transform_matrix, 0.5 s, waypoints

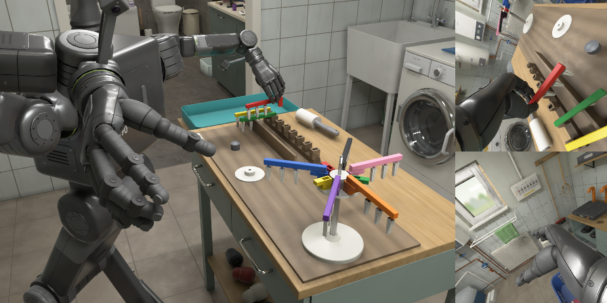R 419 -376 508, 91 4 -42, 8 -99 8, 96, tips 15 -12 123, 21 106 124, 4 106 125, -13 107 122, -28 104 102. L 143 708 152, 30 27 -92, -67 74 0, 7, tips 16 -36 125, 21 -59 126, 4 -57 126, -12 -52 122, -28 -54 109. Base. Camera 617 -690 724, -38 80 -47, 91 41 -3
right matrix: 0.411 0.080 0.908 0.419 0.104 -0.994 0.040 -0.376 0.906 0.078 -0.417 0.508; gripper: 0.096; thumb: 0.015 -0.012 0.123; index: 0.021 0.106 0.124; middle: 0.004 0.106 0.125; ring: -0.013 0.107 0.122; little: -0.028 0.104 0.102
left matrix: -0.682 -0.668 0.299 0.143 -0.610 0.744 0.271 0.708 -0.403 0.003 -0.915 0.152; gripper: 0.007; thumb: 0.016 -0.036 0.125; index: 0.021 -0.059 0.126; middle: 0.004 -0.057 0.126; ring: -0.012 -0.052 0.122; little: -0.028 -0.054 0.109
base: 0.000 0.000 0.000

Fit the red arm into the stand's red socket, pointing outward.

right matrix: 0.411 0.080 0.908 0.419 0.104 -0.994 0.041 -0.376 0.906 0.078 -0.417 0.507
left matrix: -0.926 -0.241 0.290 0.238 -0.178 0.957 0.229 0.551 -0.333 0.161 -0.929 0.227; gripper: 0.000; thumb: 0.015 -0.047 0.121; index: 0.020 -0.052 0.123; middle: 0.005 -0.052 0.124
